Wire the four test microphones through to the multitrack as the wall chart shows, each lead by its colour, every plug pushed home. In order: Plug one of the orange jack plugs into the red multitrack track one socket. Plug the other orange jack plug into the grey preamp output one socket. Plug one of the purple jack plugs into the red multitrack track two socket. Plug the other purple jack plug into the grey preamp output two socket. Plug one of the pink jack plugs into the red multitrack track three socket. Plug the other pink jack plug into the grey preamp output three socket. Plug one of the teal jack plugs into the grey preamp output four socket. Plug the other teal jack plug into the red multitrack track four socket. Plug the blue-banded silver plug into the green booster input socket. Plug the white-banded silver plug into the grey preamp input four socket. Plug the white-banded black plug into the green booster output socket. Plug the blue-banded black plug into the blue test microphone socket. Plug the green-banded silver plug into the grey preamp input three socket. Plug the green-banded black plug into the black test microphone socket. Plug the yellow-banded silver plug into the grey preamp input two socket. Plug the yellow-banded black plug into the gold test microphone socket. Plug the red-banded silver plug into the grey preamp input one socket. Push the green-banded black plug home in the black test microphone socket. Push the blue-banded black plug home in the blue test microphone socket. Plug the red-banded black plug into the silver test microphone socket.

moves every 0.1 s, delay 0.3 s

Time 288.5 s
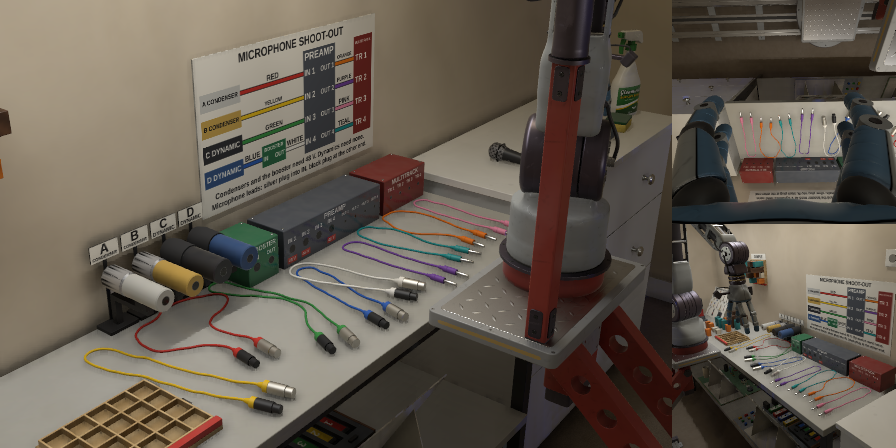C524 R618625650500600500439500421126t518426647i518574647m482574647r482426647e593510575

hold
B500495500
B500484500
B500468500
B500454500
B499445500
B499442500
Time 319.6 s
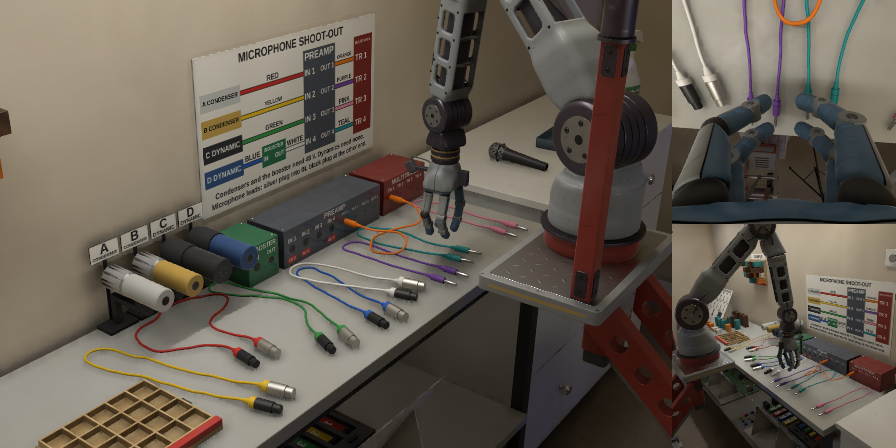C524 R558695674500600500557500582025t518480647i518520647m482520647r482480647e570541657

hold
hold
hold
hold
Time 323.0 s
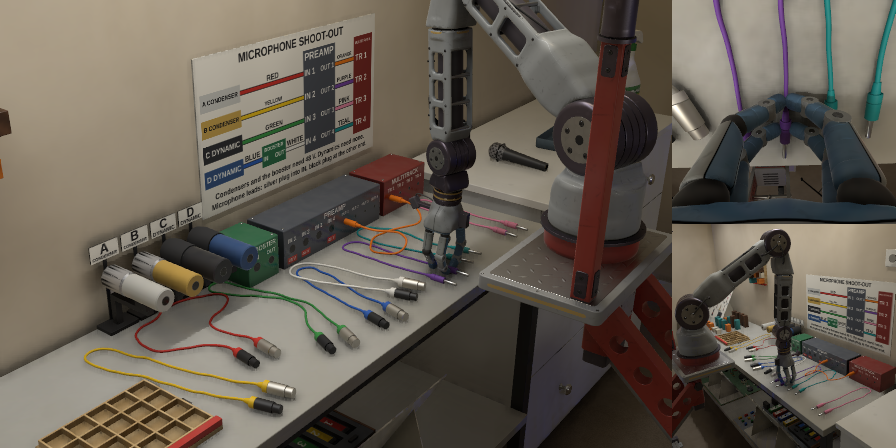C524 R558714671498600504561498579000t518496647i518509647m482513646r482490646e561557667

R501499500
R500491500
R500480500
R500470501500499500500
R500466505500494500500
R500465511500486499500
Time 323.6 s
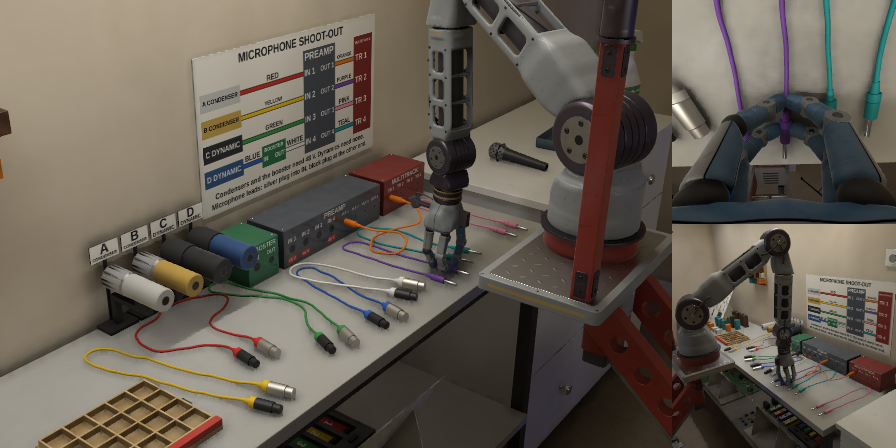C524 R558713671498600503561499579000t518496647i518509647m482513646r482490646e561556666

R501470520500475499500
R501477528500465499500
R500487534500457499500
R501494537500452499500
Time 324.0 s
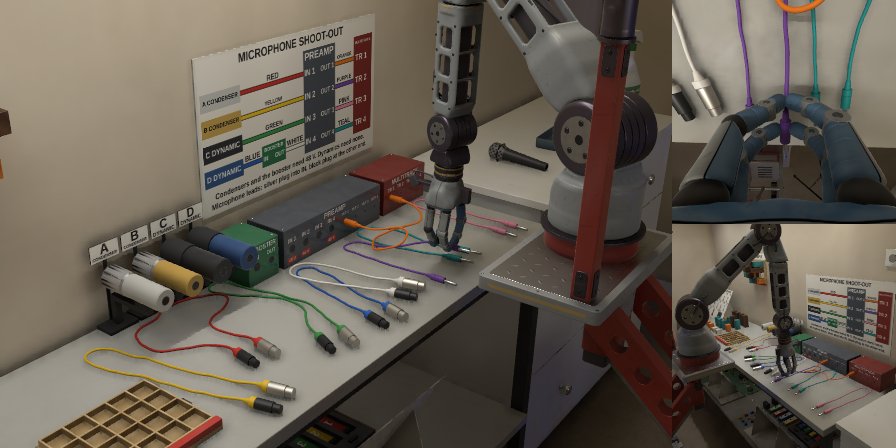C524 R558700673498600504553498585000t518496647i518509647m482513646r482490646e568544659

R501499539500450499500
R501500540501449500500
R501500541501447500500
R501500542501446501500
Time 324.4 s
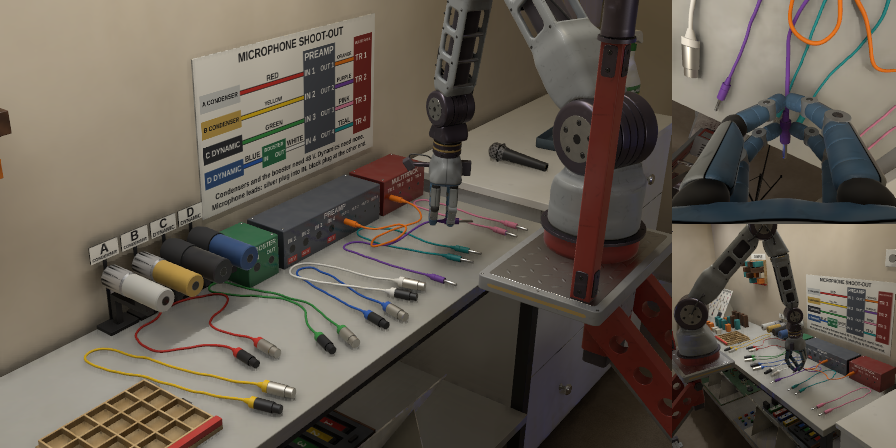C524 R558693688497600502488498599000t518496647i518509647m482513646r482490646e575542661

R501500542501445501500
R502501542501445501500
R501500542501445500500
R501500543501445501500
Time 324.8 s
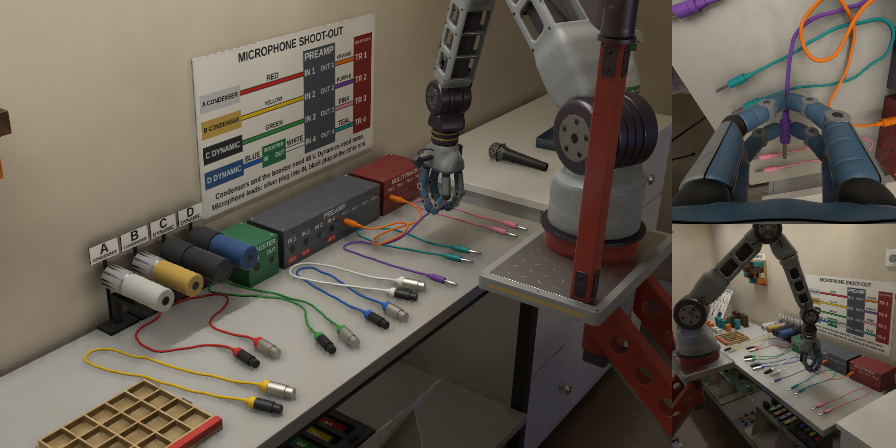C524 R559693703496600501429497571000t518496647i518508647m482513646r482490646e578545666

R501500542501445501500
R501501542501446501500
R500502538501450501500
R501505534501457501500
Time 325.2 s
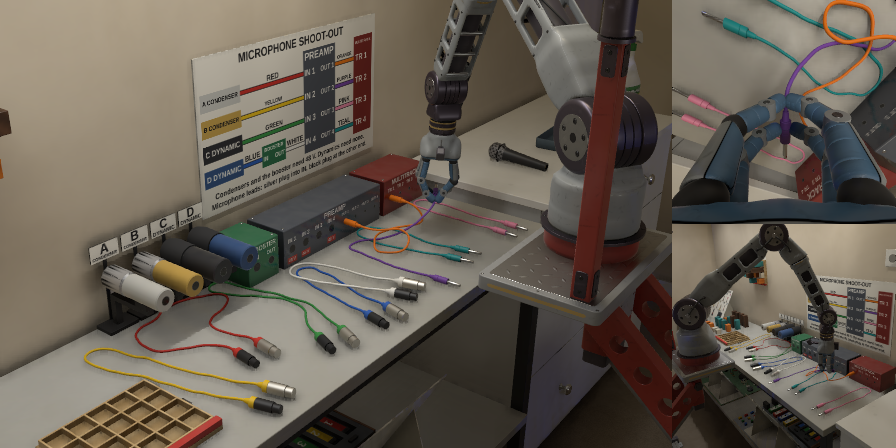C524 R559693723495600498401495490000t519496647i518508647m482513646r482490646e582554675

R499511525500469501500
R497517517500481501500
R496520510501490500500
R496520506
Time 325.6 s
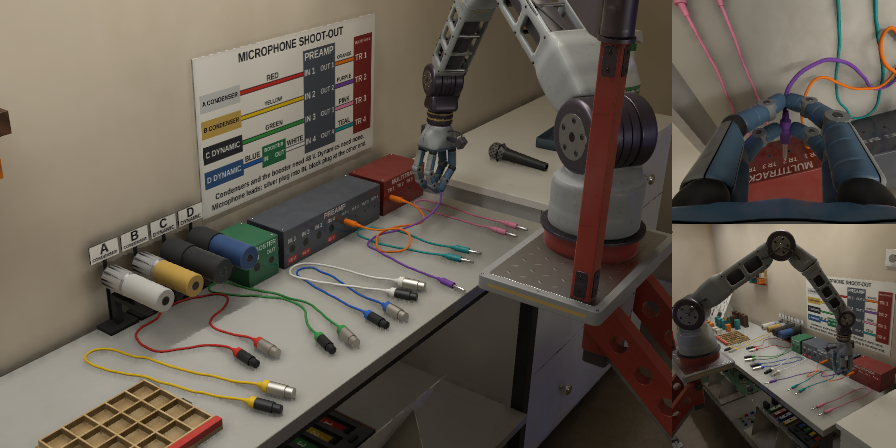C524 R559694739496600496429494430000t519496647i518508647m482513646r482490646e582563682

R496518503
R497514502
R498508501
hold
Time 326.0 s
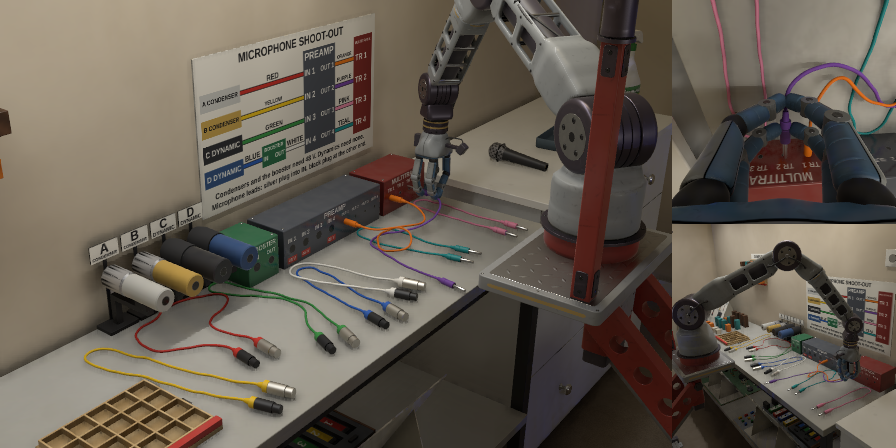C524 R558702742497600496439494421000t519496647i518508647m482513646r482490646e581571685

hold
hold
hold
hold
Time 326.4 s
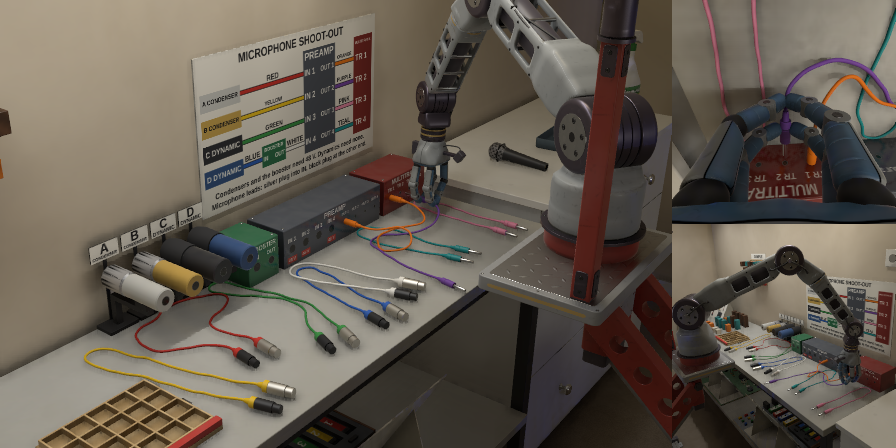C524 R557705743496600496438495421000t519496647i518508647m482513646r482490646e580573686

hold
R500500500499500500500
hold
R499500502498499499500
R498499504498497497500
R496499505497497496500
R495499505497497496500
R494500506
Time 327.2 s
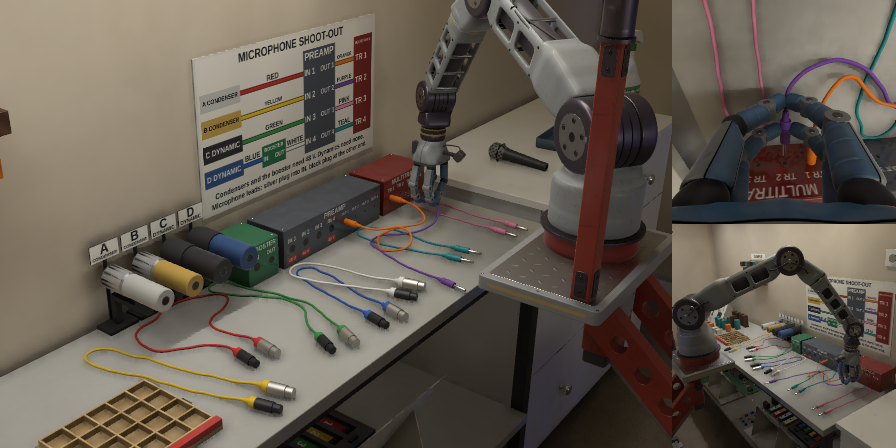C524 R557705743498600494439494421000t519496647i518508647m482513646r482490646e579574687

R493500506
R493499506
R493500506
R494500504
